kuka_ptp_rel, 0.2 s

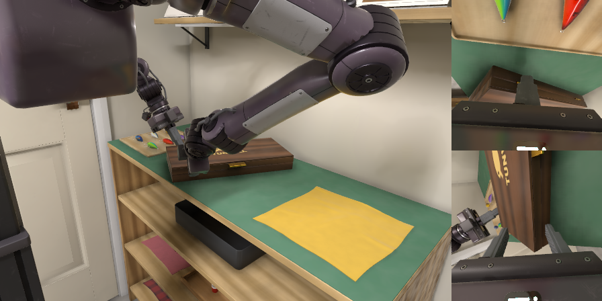R joints 67 34 -125 113 13 -29 -24, 375 73 865, 40 70 -60, -30 -52 -80, 64. L joints 84 64 -123 94 -27 17 34, 475 257 839, 17 -51 -84, 99 8 15, 0. Torso joints 787. Base. Camera -128 -548 1202, 67 65 -36, 70 -71 1

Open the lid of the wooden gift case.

R: PTP_REL {A1 -0.51, A2 -2.20, A3 1.19, A4 -2.25, A5 -1.22, A6 0.09, A7 1.17}
L: PTP_REL {A1 -1.77, A2 -0.87, A3 0.11, A4 0.48, A5 1.61, A6 -1.63, A7 0.44}
